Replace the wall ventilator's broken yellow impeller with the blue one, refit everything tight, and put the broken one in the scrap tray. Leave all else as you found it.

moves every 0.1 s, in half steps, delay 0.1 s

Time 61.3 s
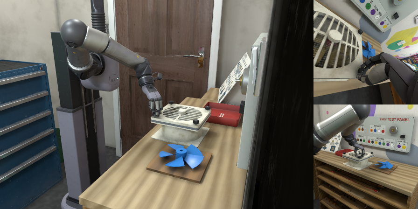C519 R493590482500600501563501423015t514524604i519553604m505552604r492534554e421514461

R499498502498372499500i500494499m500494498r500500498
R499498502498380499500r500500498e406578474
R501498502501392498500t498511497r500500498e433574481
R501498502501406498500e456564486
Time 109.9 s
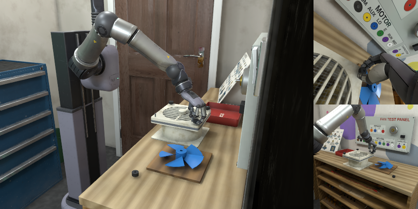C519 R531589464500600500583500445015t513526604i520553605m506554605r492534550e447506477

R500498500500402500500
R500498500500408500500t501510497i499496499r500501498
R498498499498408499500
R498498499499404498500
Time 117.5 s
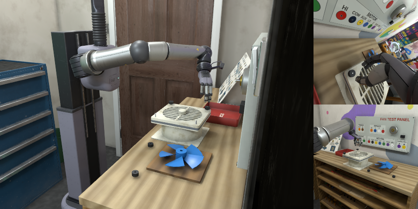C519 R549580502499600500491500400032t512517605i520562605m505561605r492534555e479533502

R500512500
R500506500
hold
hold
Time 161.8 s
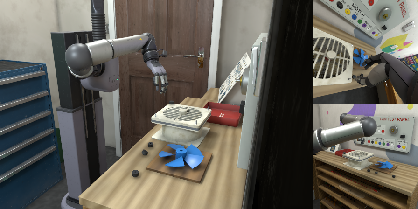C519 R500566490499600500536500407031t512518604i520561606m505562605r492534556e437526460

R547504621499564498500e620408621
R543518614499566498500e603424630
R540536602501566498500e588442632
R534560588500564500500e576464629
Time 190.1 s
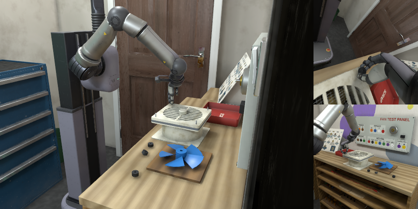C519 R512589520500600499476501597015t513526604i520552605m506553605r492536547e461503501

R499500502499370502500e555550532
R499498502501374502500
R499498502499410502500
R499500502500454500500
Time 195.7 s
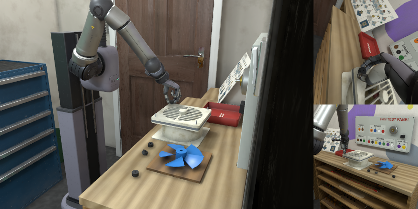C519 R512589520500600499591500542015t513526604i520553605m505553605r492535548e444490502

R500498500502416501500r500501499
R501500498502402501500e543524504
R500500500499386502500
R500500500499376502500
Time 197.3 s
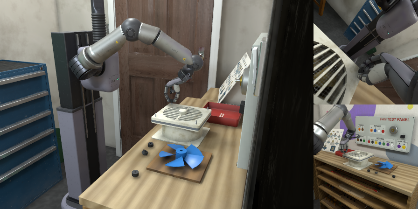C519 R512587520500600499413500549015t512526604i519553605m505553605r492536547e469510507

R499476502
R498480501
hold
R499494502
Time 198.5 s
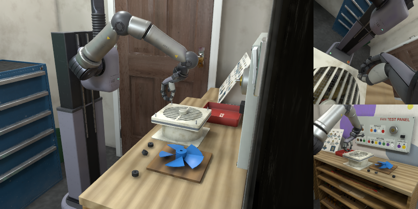C519 R505582504500600500439500579015t512526604i519552604m505553605r492536547e459503495

R446498389500580500500e425478435
R446498387500580500500e423482439
R444498387500580500500e424486446
R444498387499580502500e426490452
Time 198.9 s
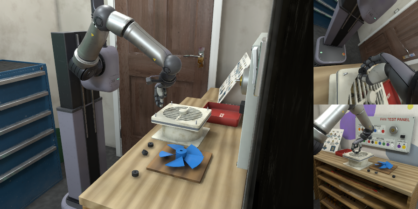C519 R495582483500600500485500599015t512526604i519552604m505553605r492536547e445499484

R446498387499580502500e428494459
R446498387498578499500e432496467
R448498388498578499500
R448502390498580499500
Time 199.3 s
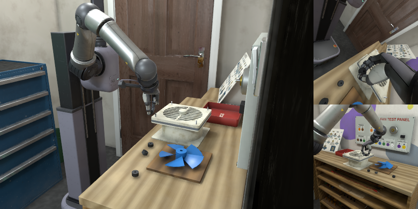C519 R486582462500600500534500594015t512526604i519552604m505553605r492536547e432498477

R451508393500580500500
R455524402499580502500
R460542414499580502500e469512479
R466566428498580501500e475518477
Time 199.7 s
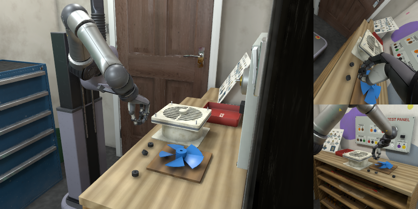C519 R477586444500600501575500566015t512526604i519552604m505553605r492536547e424500473

R473586441498580499500e479526471
R476602452498580499500
R480606459498574499500
R486588475498552499500
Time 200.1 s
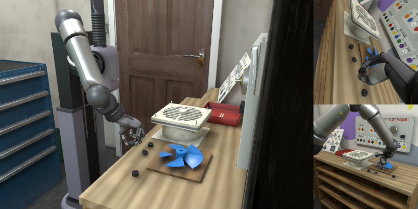C519 R473603434500600500597500522015t512526604i519552604m505553605r492536547e420506467

R493564490
R498536499t502510497m500493497
R501520502
R501510502
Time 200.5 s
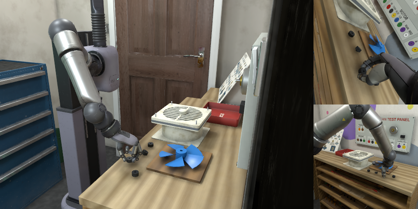C519 R472612432500600500599500511015t512525604i519552604m505553605r492536547e417512462

R501506502
hold
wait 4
Rt500505499i500497499m500497499
R499498502500502500500t499500500i500499500m500499500
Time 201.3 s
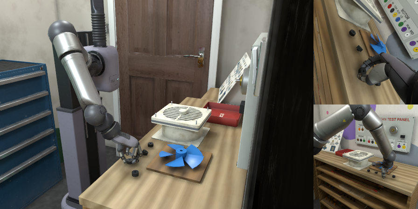C519 R472613432500600499599500512015t513525604i519552604m505553605r492536547e417512462

R499494502t500499500i500502500m500502500
R499486502500500500500t500498500i500503500m500503500
R499478502t500497500i500505500m500504500
R501466502t500492500i500509500m500509500r500499502
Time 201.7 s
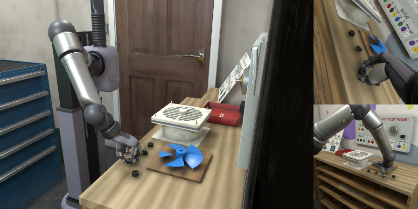C519 R472612432500600500599500511020t513523604i519555604m505555605r492536547e417511463

R509438513499496502500t500486500i500514501m500514500r500499504
R518408524499494502500i500512501r500499504e520436553
R526386532500492500500m500508500r500499505e523428567
R528382535500492500500i500503500r500499504
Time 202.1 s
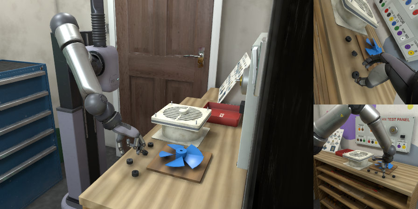C519 R474600434500600499599500514045t512511604i520568605m505568605r492535551e420501471

R533392538500490500500r500499504
R537406546500490500500i500501500
R547426557502492501500
R556444567502492501500
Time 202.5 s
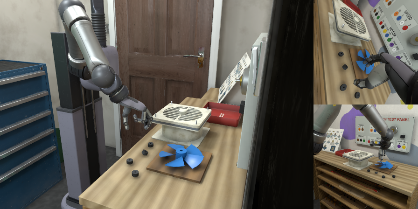C519 R480581442500600499598500519049t512508604i520570605m505570605r492533555e422492483

R567466579500492500500
R573484589500490500500e536484541
R578494594500490500500e543488539
R581498597500492500500e544492537
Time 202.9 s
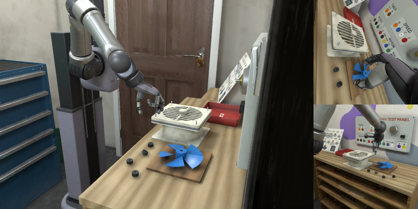C519 R492576456500600500597500525050t512508604i520570605m505570605r492533555e428488491

R581500597500492500500e544496535
R581500597500492500500e546500536
R579500597501492498500e548502536
R581500597501492498500
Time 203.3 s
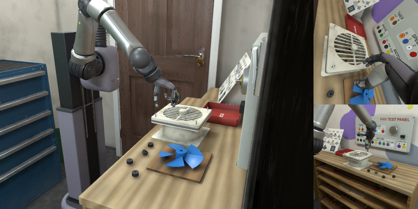C519 R506576473499600499596501529050t512508604i520570605m505570605r492533555e437488498

R579504597501490498500
R574508591500492500500
R551514564500494500500
R524518532
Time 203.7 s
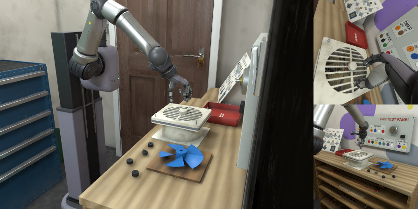C519 R520577489499600499594501534050t512508604i520570605m505570605r492533555e446490504

R506518508
R500514500
hold
hold
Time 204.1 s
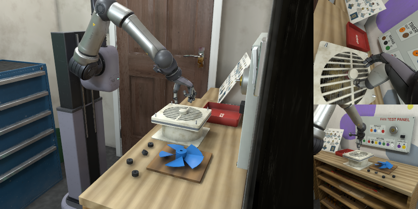C519 R522580491500600499594501535050t512508604i520570605m505570605r492533555e447491502

hold
hold
R498516501
R498534501
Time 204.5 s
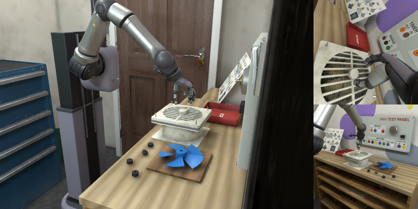C519 R522581491500600499594500535050t512508604i520570605m505570605r492533555e447491501

R498548501e514520471
R500548500e515522469
R499536502e511518476
R499522502e505512483
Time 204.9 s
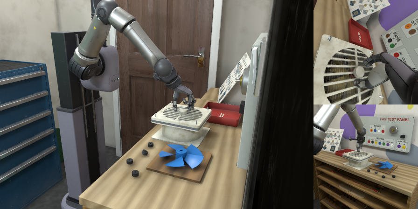C519 R522589491500600500594501535050t512508604i520570605m505570605r492533555e449495496

R499510502501500498500e502506492
Re501502496
hold
hold
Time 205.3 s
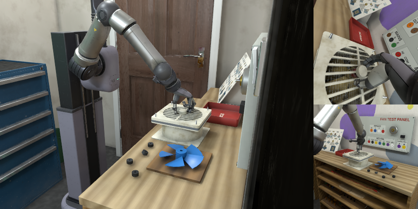C519 R522590491500600500594500535050t512508604i520570605m505570605r492533555e450495495

hold
Rt500509500i500492500m500492500
R499498504t500513500i500488500m500488500
Rt500512500i500488500m500488500
Rt500501500i500499500m500499500
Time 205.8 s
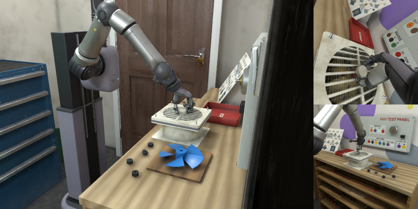C519 R522590491500600500594500535029t512518604i520560606m505560605r492533555e450495495

Rt501507499i500497499m500498499r500501499
Rt501514497i499494498m500495498r500500497
Rt502520495i499490498m500490497
Ri499490498
Ri499489498m500490497r500500498
Rt502518495r500500498
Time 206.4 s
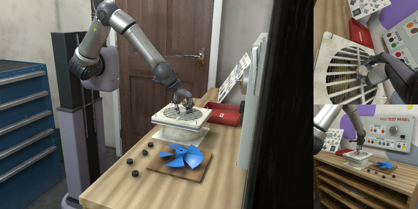C519 R522590491500600500594500535025t513521604i520558605m505559605r492533551e450495495

Rr500500498
Rr500500498
hold
Rr500500498
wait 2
R520498495r500501499
R538498490
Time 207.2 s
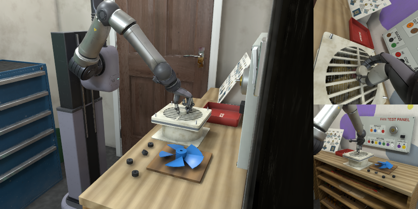C519 R522590491500600500594500535025t513520604i520558605m505558604r492534548e450496495

R556498484
R564500480i499492498m500494498r499501499
R566500479
R564498478t500520494
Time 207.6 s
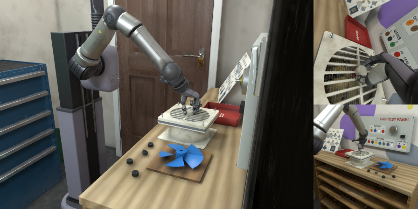C519 R532590488500600500594500535025t514520605i520558605m505557604r491535547e458500498

R557498483
R547500486
R525500492
R506498500
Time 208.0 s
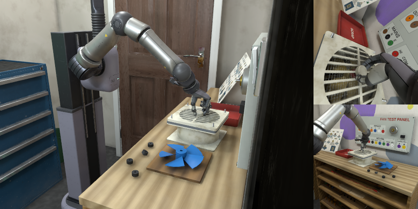C519 R540590485500600500594500535025t514520604i520558605m505557604r491535547e463505499

R497496503
R495494503500500500500
R497488503
R499482502
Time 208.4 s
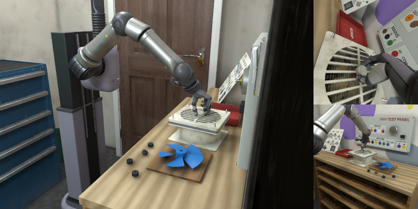C519 R540590485500600500594500535025t514521604i520558605m505558605r491535547e462504499

R499474502
R499468502t499519494i498491497r500501500
R499464502
R498462501
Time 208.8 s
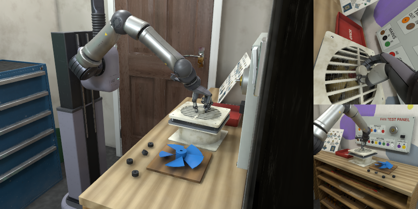C519 R540585485500600500594500535025t513521604i520559605m505559605r491536547e461503500

R499464502
R499470504
R499480504
Re501498511
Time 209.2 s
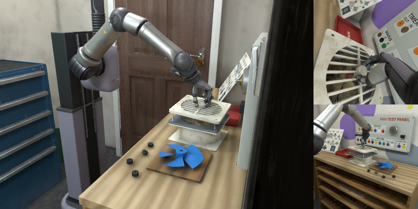C519 R540580485500600500594500535025t512521604i520559605m505559605r491536547e460501502

hold
hold
hold
R489494532
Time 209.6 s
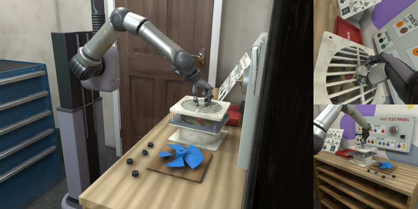C519 R540580485500600500594500535025t512521604i520559605m505559605r491536547e460501503

R481492561
R474490586
R472492594500498500500t502518495m500491497
R471496596
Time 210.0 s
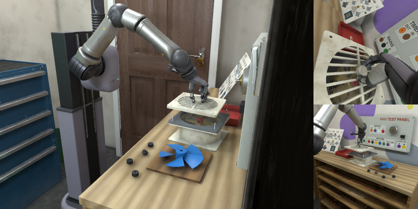C519 R536579498500600500593500536025t512521604i520559605m505559605r491536547e456496509

R471498596
R473498596
R471498596e476480547
R471498596500498500500e478482548
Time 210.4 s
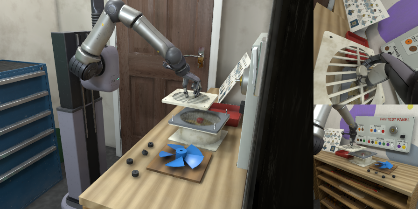C519 R531579515500600500593500536025t512521604i520559605m505559605r491536547e452491517

R471498596e477484537
R471498596502498501500e477486529
R471498596e479488523
R472498594e480490528
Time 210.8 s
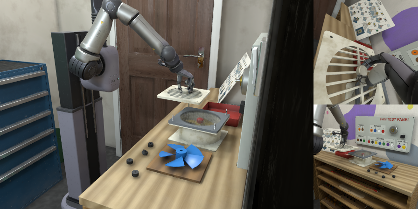C519 R526579532500600500593500537025t512521604i520559605m505559605r491536547e448489523

R474498594501498498500e484492529
R476506587e489496526
R479514577e499502518
R482532557
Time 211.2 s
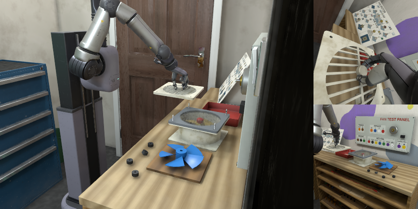C519 R522580548501600500593499538025t512521604i520559605m505559605r491536547e446488528

R489550539502498501500
R495570517
R499584502
R502592492t503518494
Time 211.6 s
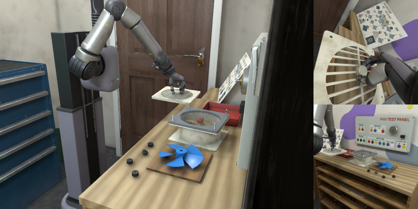C519 R521592553500600501592499538025t512521604i520559605m505559605r491536547e455493520

R501592490501498498500
R500578494
R499560498e542560454
R500542500500500500500e528542473
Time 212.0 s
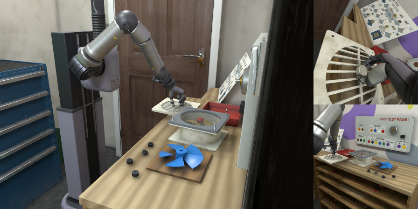C519 R521607551501600501592499539025t514521604i520559605m505559605r491536547e466506507

R499528502e519530484
R499518502
R499512502
hold
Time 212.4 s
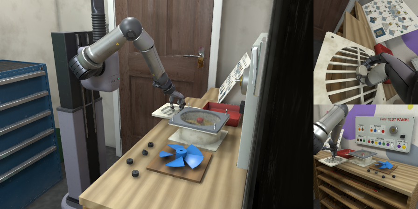C519 R521611551501600501592499539025t514521604i520559605m505559605r491536547e469510505

hold
Rt500518495i499490498
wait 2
R498500499500502500500t500509498i499495499m500496499
Rt500501500i500501500m500500501
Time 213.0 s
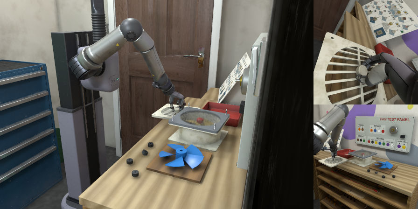C519 R521611551501600501592498539026t513520604i520559605m505558604r491536547e469510504

R500496500t500499500i500502500m500502500
R499488502t500498500i500503500m500503500
R499478502498498499500t500497500i500504500m500504500
R499468502t500491500i500508500m500508500r500499502
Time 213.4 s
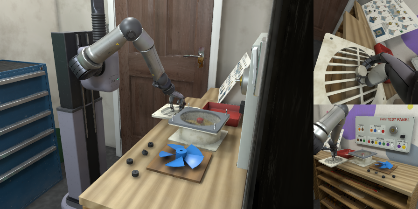C519 R521610551501600501592499538031t513518604i520562605m505562605r491536547e468509505

R499446502t500490500i500508500m500509500r500499504
R500424500r500499504
R498410499i500503500r500499505
R498404501r501499504
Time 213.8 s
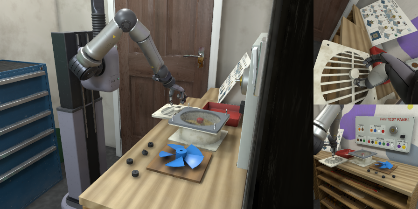C519 R521598551501600501592498539049t513509604i520570605m505570605r491535552e460498512

R499404502t499499500r501499504
R499410502
R500438500r500500501
R500468500
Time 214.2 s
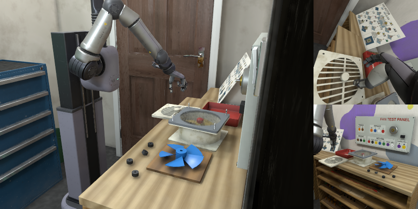C519 R521582552502600501592498539050t512508604i520570605m505570605r492534555e447488526

hold
hold
hold
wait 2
B499503498
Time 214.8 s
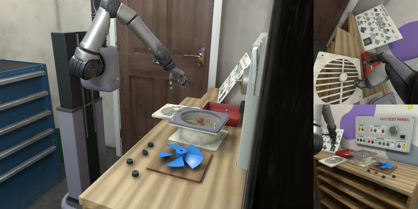C519 R521581551501600501592498539050t512508604i520570605m505570605r492534555e446488527

B498510493
B496522486
B494533479
R502500509499500502500 B492543473
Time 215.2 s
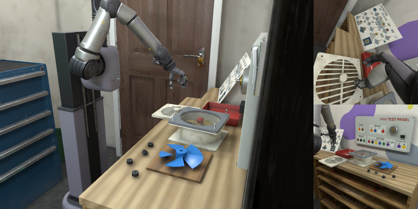C519 R522581554501600501593498536050t512508604i520570605m505570605r492534555e447488535

B491551468
B490558464
B489562461
B489564459
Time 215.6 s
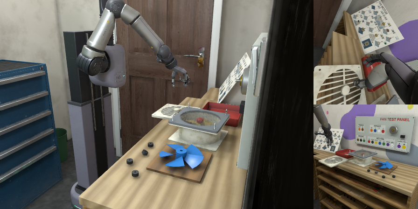C519 R527581566501600501596499527050t512508604i520570605m505570605r492534555e450488556

B489563459
B489561461
B490557463
B491551467
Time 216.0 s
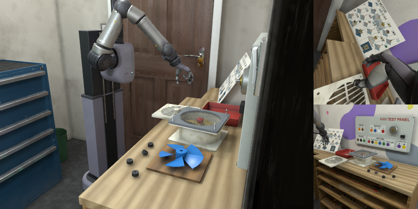C519 R534581580501600501599499515050t512508604i520570605m505570605r492534555e456488578

B492543472
B494534479
B496523486
B498511493
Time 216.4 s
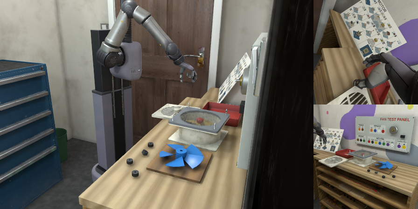C519 R539581588501600501600499507050t512508604i520570605m505570605r492534555e461488590

hold
hold
hold
hold
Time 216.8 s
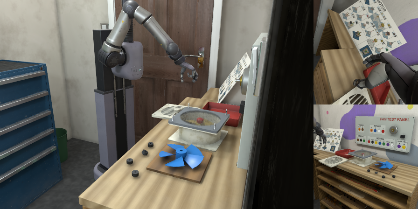C519 R539581588501600501600499506050t512508604i520570605m505570605r492534555e461488590

hold
Rt504503501i500505500m500501501
Rt524515500i503520497m500513502r500499507
Rt542536489i506538487m500535497r498508531
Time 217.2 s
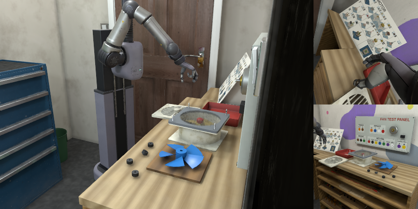C519 R539581588501600501600499506051t514509605i520573605m505571605r492534555e461488590

Rt541555474i507542478m500549486r494544545
Rt523553469i506533477m500546477r489587520
Rt506536476i504518483r491580497
Rm500514487r495551477
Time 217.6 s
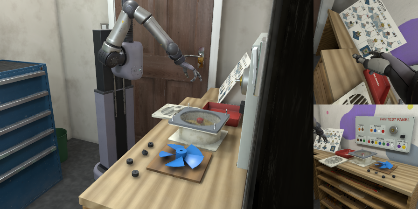C519 R540581588501600501600499506046t561563581i528618584m505624591r483593601e461488591

Rt497506496r499516484
Rm500499501r500504495
R497494481504512495500t499501499i499493508m500490511r501494505
R493486450508530486500i499491510
